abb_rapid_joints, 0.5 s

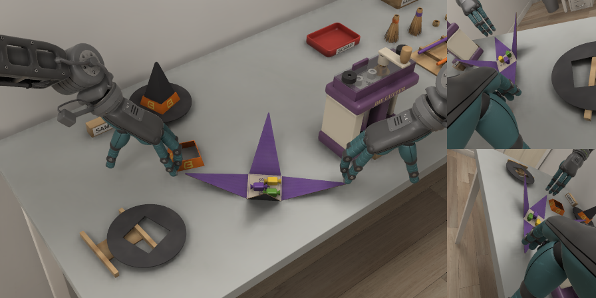R joints -37 61 -69 102 84 25 -80, -89 -229 57, -1 -1 -100, 47 88 -2, 96, tips 15 -12 123, 21 105 124, 4 106 125, -13 107 122. L joints 10 49 -79 102 -117 41 102, 130 143 45, 1 5 -100, 50 87 5, 96, tips 16 12 123, 21 -105 124, 4 -106 125, -12 -107 122. Torso joints 700. Base. Camera -629 335 826, 65 -31 -69, -43 -90 0
T_ROB_R: MoveAbsJ [-36.8,61.2,-69.5,101.5,84.1,25.1,-80.1], vmax, fine, tool0;
T_ROB_R: g_MoveTo 96.0;
T_ROB_R: Set_thumb [15.0,-12.1,123.0];
T_ROB_R: Set_index [21.2,105.5,124.1];
T_ROB_R: Set_middle [4.0,106.2,125.3];
T_ROB_R: Set_ring [-12.5,106.7,121.6];
T_ROB_L: MoveAbsJ [10.0,49.0,-79.0,101.7,-116.5,41.2,101.9], vmax, fine, tool0;
T_ROB_L: g_MoveTo 96.0;
T_ROB_L: Set_thumb [15.5,12.1,122.8];
T_ROB_L: Set_index [21.4,-105.5,124.3];
T_ROB_L: Set_middle [4.2,-106.2,124.9];
T_ROB_L: Set_ring [-12.5,-106.8,121.6];
Set_torso [700.4];
Set_base [0.0,0.0,0.0];

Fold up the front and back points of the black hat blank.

T_ROB_R: MoveAbsJ [-37.2,60.5,-69.2,99.6,84.7,25.9,-79.3], vmax, fine, tool0;
T_ROB_R: Set_thumb [14.9,-12.0,123.1];
T_ROB_R: Set_middle [4.0,106.0,125.3];
T_ROB_R: Set_ring [-12.6,106.7,121.6];
T_ROB_L: MoveAbsJ [9.9,49.1,-79.0,101.7,-116.5,41.1,102.0], vmax, fine, tool0;
T_ROB_L: Set_index [21.5,-106.2,124.3];
T_ROB_L: Set_middle [4.2,-106.0,124.9];
T_ROB_L: Set_ring [-12.5,-107.0,121.5];
Set_base [0.0,-0.1,0.0];
